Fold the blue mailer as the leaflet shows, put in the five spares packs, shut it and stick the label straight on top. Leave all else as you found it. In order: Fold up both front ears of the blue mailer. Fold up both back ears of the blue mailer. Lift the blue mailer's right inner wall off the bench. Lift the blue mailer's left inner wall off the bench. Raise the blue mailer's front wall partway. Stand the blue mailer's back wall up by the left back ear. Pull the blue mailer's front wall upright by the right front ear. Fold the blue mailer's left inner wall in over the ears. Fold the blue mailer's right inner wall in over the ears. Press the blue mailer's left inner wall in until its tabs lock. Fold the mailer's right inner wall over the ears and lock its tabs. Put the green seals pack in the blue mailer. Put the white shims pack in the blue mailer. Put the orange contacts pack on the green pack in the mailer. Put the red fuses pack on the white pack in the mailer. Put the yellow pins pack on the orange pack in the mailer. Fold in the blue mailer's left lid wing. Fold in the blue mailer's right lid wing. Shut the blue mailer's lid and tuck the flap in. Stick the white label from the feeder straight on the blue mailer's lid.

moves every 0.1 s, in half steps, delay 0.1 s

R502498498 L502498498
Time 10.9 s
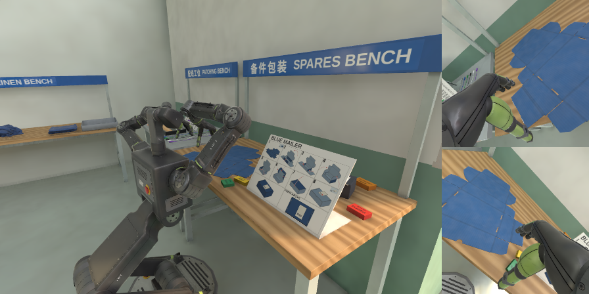C518 R479585528499600499577501564096t515488623i521606624m504606625r487607622l472604602e514542457 L435595604500600500422500437096t515512623i521394624m504394625r487393622l472396602e346576585

R502496498 L502496498
R502488498e500490502 L502488498e500492500
R502478498e500478502 L502478500e500480502
R502470500e500466502 L502468500e500470502
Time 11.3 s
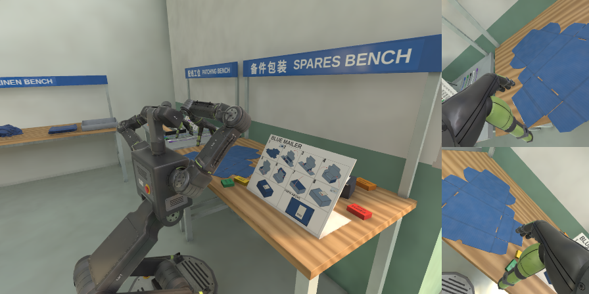C518 R479584528500600499577501564096t515488623i521606624m504606625r487607622l472604602e514541457 L435593604500600500422500437096t515512623i521394624m504394625r487393622l472396602e346575585

R502462500e500460502 L502460498e500464500
R502452498e498456500 L502450498e500456498
R502446498e496456500 L500446498e500450496
R502452498e498458500 L500452498e500456498
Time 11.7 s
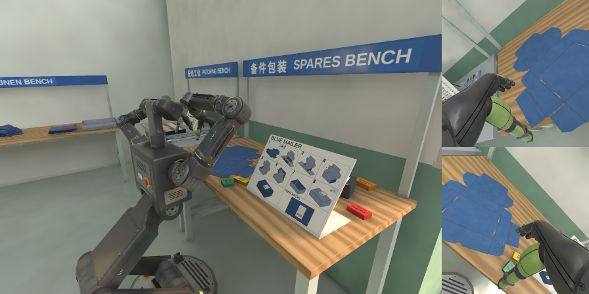C518 R479573528499600499577501563096t515488623i521606624m504606625r487607622l472604602e513531457 L435582604500600500422500437096t515512623i521394624m504394625r487393622l472396602e346564585

R500458498e500460502 L502458498e500460500
R500460498e500460502 L502458498e500462502
R502458498e500458502 L502456498e500460500
R502456498e498456500 L502454498e500458500
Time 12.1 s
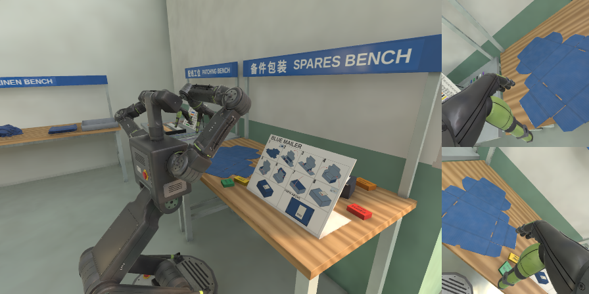C518 R479565528500600499577501563096t515488623i521606624m504606625r487607622l472604602e513524457 L435574604500600500422500437096t515512623i521394624m504394625r487393622l472396602e346557584

R502458498e500458502 L502458498e500460502
R500458498e500458502 L502458498e500462502
R500456498e498458502 L500456498e500460500
R500458498e498458500 L500456498e500460500
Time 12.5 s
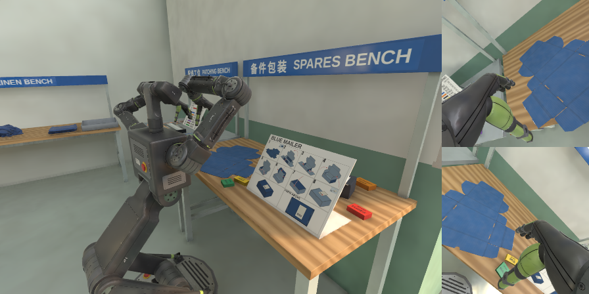C518 R479555528499600499577501563096t515488623i521606624m504606625r487607622l472604602e513513457 L435564604500600500422500437096t515512623i521394624m504394625r487393622l472396602e346546584

R502458498e500458502 L500456498e500460500
R502456498e500458502 L502456498e500460500
R502458498e500458502 L502460498e500462502
R500458498e500458502 L502458498e500460502
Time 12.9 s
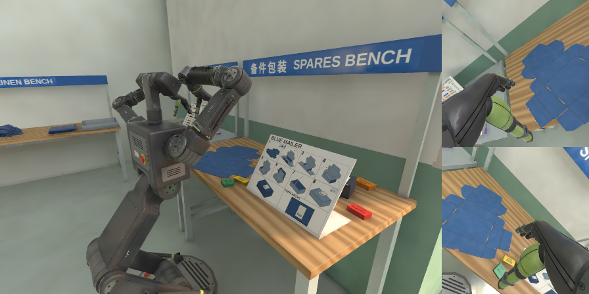C518 R479546528500600499577501564096t515488623i521606624m504606625r487607622l472604602e513504457 L435555604500600500422500437096t515512623i521394624m504394625r487393622l472396602e346537584

R500456498e500456502 L500454498e500458500
R500456498e500456500 L500454498e500458500
R500458496e500456500 L500456498e500460502
R500458496e500456500 L502456498e500460502
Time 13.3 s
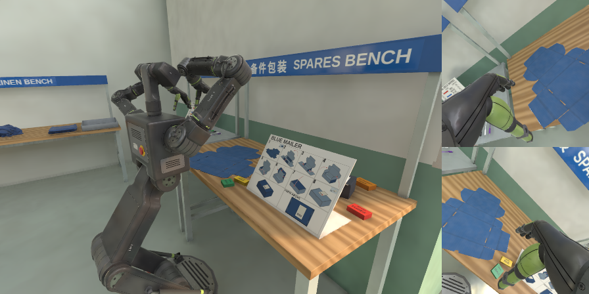C518 R479538528499600499577501564096t515488623i521606624m504606625r487607622l472604602e513497457 L435547605500600500422500437096t515512623i521394624m504394625r487393622l472396602e346530584

R502458498e500458502 L502458496e500462502
R502466498e502460502 L500466496e498468504
R500476498e502470502 L500476498e498478504
R500488496e500484502 L500486498
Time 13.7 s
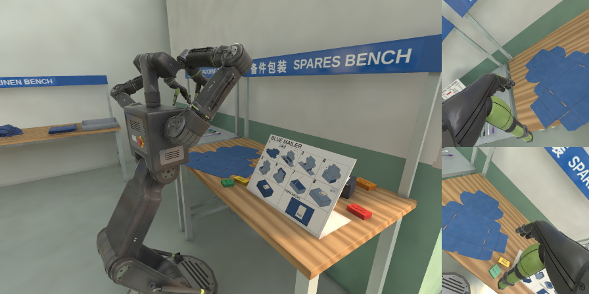C518 R479530528499600499577501564096t515488623i521606624m504606625r487607622l472604602e514488457 L435539604500600500422500437096t515512623i521394624m504394625r487393622l472396602e346521585

R500496496
hold
hold
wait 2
B500502499
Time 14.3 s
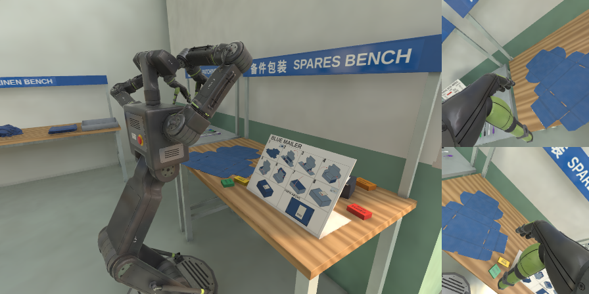C518 R479529528499600499577501564096t515488623i521606624m504606625r487607622l472604602e514486457 L435539604500600500422500437096t515512623i521394624m504394625r487393622l472396602e346520585

B499508498
B497517495
B496525493
B495533491
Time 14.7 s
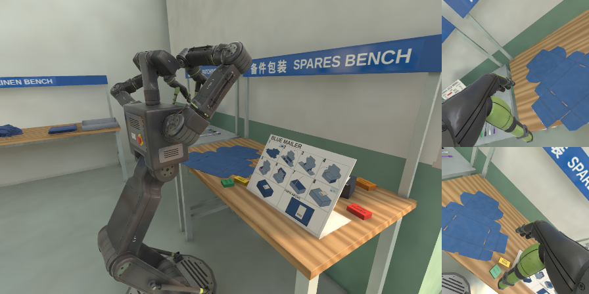C518 R477530530499600499578501563096t515488623i521606624m504606625r487607622l472604602e509486461 L434538607499600500422500438096t515512623i521394624m504394625r487393622l472396602e343520590

B494540489
B493546487
B493550485
B492553484
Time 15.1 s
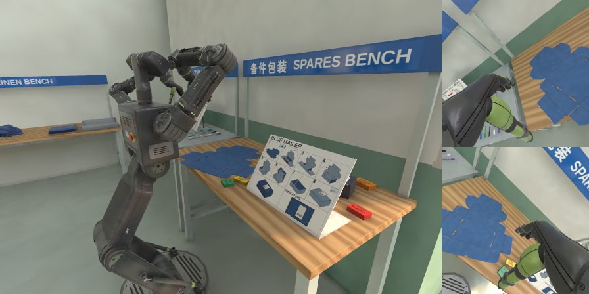C518 R464529541499600499580501560096t515488623i521606624m504606625r487607622l472604602e494486470 L424538619500600500420500440096t515512623i521394624m504394625r487393622l472396602e333520606

B492556484
B492557484
B492557484
B492555484
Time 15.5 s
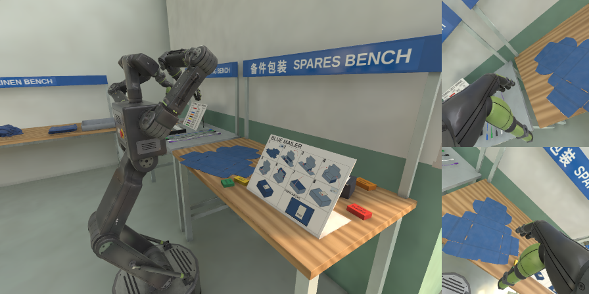C518 R451529554499600499582501557096t515488623i521606624m504606625r487607622l472604602e480486480 L414538633500600500417500444096t515512623i521394624m504394625r487393622l472396602e324520622

B492553485
L503498494 B493548486
B494543488
B494537489
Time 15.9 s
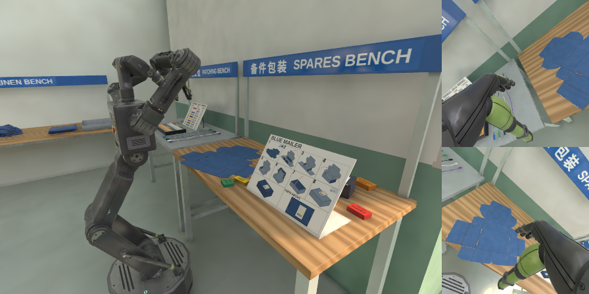C518 R436529570500600499585501552096t515488623i521606624m504606625r487607622l472604602e460486495 L403539651500600500414500448096t515512623i521394624m504394625r487393622l472396602e312519646

B495530491
B497522494
B498514497
hold
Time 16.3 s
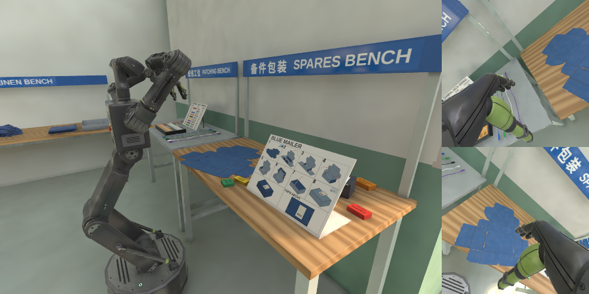C518 R429529577499600499586501550096t515488623i521606624m504606625r487607622l472604602e453486501 L398539660500600500413500450096t515512623i521394624m504394625r487393622l472396602e308519655

hold
hold
Lm500501500 B500500500
Li498500500m500515500r500508501l500501501
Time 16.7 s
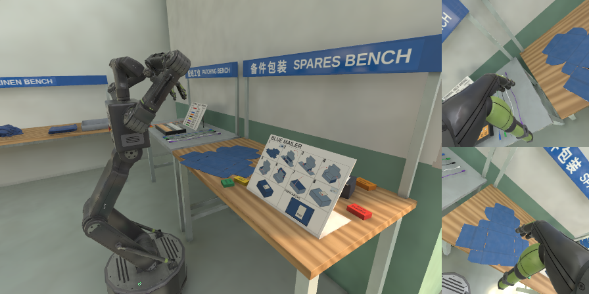C518 R430529577499600499586501550096t515488623i521606624m504606625r487607622l472604602e452486502 L399538659500600500413500450096t515512623i521394624m504394625r487393622l472396602e307520655

Li496500500m500547485r500538496l502520507
Li495500500m501555465r502563471l505552498
Lm502542453r502554450l507562471
Li498500500m502518464r502527451l505541452
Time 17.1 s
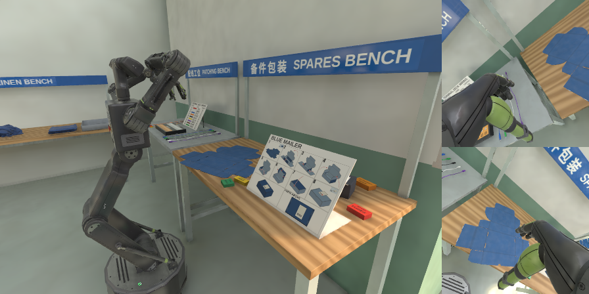C518 R429529578499600499586501550096t515488623i521606624m504606625r487607622l472604602e452486502 L398539660500600499413500450076t515512623i517395624m505447601r488447606l475434607e307520655

Lr501505473l502514464
Ll500500482
Lr501500498
Rm500499500 Lr500500498l500499497
